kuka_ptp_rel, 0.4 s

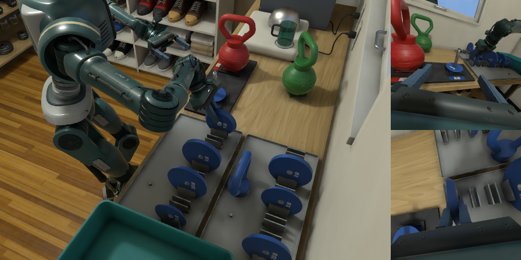R joints 84 56 -103 121 47 -86 -70, 454 -279 931, 41 -32 -86, -61 -79 0, 14. L joints 11 59 -49 126 -15 1 -121, 392 81 971, 55 -83 -11, -83 -56 -1, 110. Torso joints 434. Base. Camera 189 -1044 1712, 17 67 -72, 97 -24 0

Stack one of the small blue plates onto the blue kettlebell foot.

R: PTP_REL {A1 4.77, A2 3.38, A3 5.79, A4 4.80, A5 5.00, A6 -2.61, A7 0.60}
R: GRIP(0.2)
L: PTP_REL {A1 0.23, A2 -0.06, A3 -0.22, A4 -0.08, A5 0.01, A6 -0.07, A7 0.02}
